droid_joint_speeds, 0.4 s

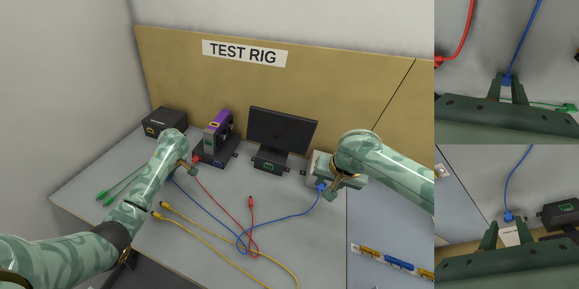R joints 77 18 -82 73 81 -88 84, 614 -93 118, 36 0 -93, 1 100 1, 36. L joints 29 14 1 82 35 -121 109, 505 410 15, 9 33 -94, -97 26 0, 20. Torso joints 354. Base. Head 25 41. Camera 136 36 598, 68 32 -66, 43 -90 0

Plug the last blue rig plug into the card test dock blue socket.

[0.00, 0.01, 0.00, 0.01, 0.00, 0.00, 0.00, 0.67, 0.01, -0.01, 0.02, 0.09, 0.06, -0.13, 0.06, 1.00, 0.000, 0.000, 0.000, 0.000, 0.00, 0.00]
